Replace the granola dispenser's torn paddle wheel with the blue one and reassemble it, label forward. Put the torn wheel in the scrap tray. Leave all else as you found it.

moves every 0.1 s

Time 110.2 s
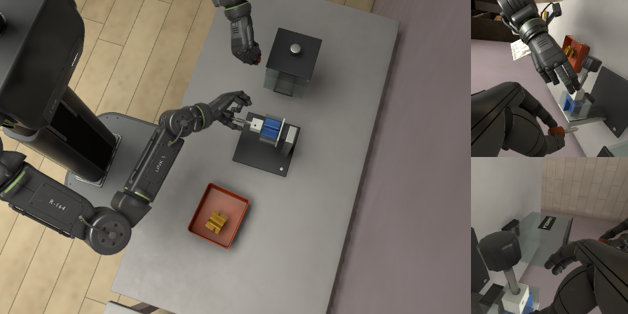C576 R502766348581555480528494596058t512504605i520574606m505575605r492534556l482533550e426737269 L512744378561577481530500595003t513473605i513451606m505462554r492465548l482466544e452686465

R459517514490504473500e460542518
R459518514490504473500
R468520512491503476500
R482522507492502481500
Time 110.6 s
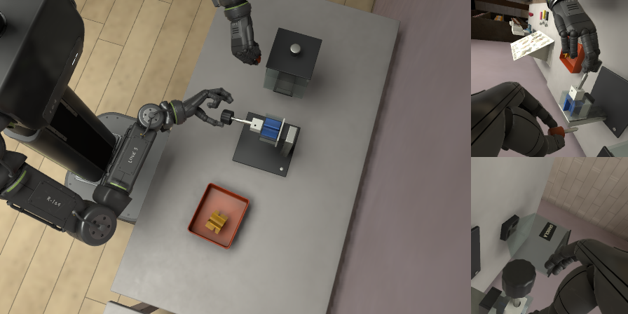C576 R490771352592528471531495595058t512504605i520574606m505575605r492534556l482533550e413749275 L512744378561577481530500595003t513473605i513451606m505462554r492465548l482466544e452686465

R498523501494501488500
R510522496
R513517495t500505500i500496500m500495500
R509510496500500499500
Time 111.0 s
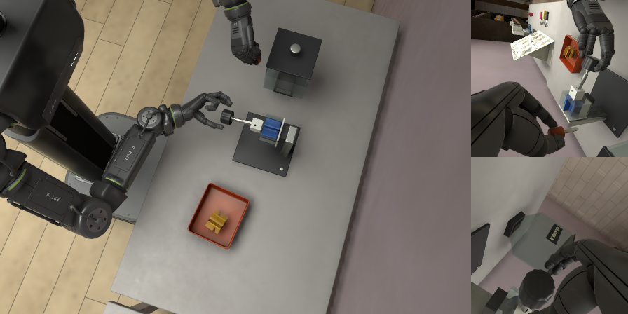C576 R492778352594516469532497595057t512504605i520573606m505574605r492534556l482533550e410752278 L512744378561577481530500595003t513473605i513451606m505462554r492465548l482466544e452686465

Rm500495500
Rt500504500i500496500m500495500
Rt500504500i500496500m500495500
Rt500504500i500496500m500495500
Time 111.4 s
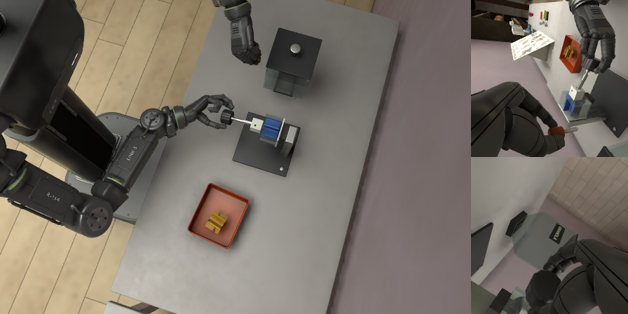C576 R493779352594516469532496595045t512510605i520568606m505567606r492534556l482533550e410752279 L512744378561577481530500595003t513473605i513451606m505462554r492465548l482466544e452686465

Rt500504500i500495500m500495500
Rt500504500i500495500m500494500
Rt500504500i500494500m500495500
Rt500499500i500494500m500499500
